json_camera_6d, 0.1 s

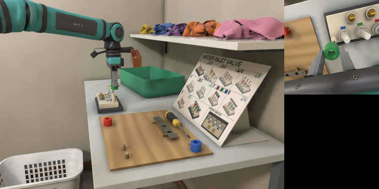R -128 -53 1015, 1 96 28, -28 -26 92, 33. Camera 376, -1 -96 -28
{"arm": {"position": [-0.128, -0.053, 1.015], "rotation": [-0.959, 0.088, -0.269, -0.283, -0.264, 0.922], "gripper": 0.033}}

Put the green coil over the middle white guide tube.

{"arm": {"position": [-0.147, -0.080, 1.071], "rotation": [-0.963, 0.078, -0.259, -0.270, -0.267, 0.925], "gripper": 0.000}}
